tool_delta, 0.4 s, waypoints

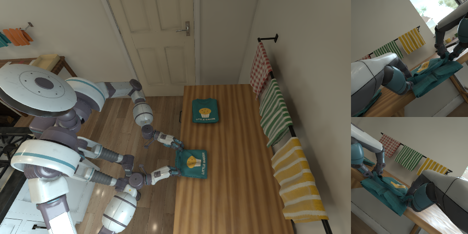R -119 1074 337, 66 74 13, 73 -67 13, 0, tips 22 49 152, 30 70 155, 6 69 154. L -98 1075 507, 65 73 -23, -69 69 24, 0, tips 22 -50 152, 30 -71 155, 6 -68 153. Base. Camera 1886, -10 81 58, 99 12 0

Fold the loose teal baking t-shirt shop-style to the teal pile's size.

R501500498512500500515t499490502i500505500m500506501 L500500497488500500516t499511502i499494500m500492501 B500500500
